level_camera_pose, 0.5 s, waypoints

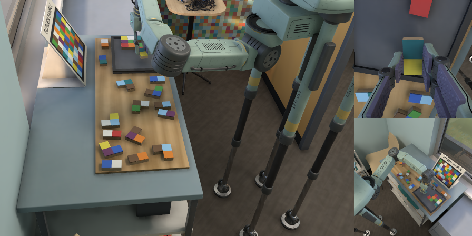R -64 805 1289, 1 100 -1, 93 -1 36, 27. Base. Camera 879, 6 66 75, 100 -9 0
R484701572501600499593499536027 B500500500

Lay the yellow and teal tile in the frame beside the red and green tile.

R482704578500600499599500516017
